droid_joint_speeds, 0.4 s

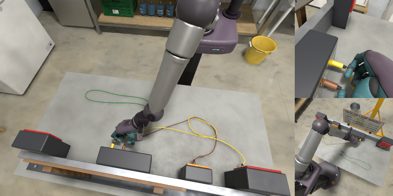R joints 12 62 -8 90 85 -25 -4, 609 -261 56, 42 -2 -91, -5 -100 0, 13, tips 17 27 106, 17 67 108, 6 43 73, -10 40 64, -22 39 59. Torso joints 829. Base. Camera 753 -103 772, -47 -12 -87, -19 98 -3

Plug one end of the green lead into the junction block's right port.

[0.68, -0.22, 0.55, 0.53, -1.91, -0.26, 0.95, 0.86, 0.000, 0.000, 0.000, 0.000, 0.000, 0.000, -0.001, 0.000, 0.003, 0.000, 0.000, 0.002, 0.000, 0.000, 0.000, -0.001, 0.000, 0.000, 0.000]
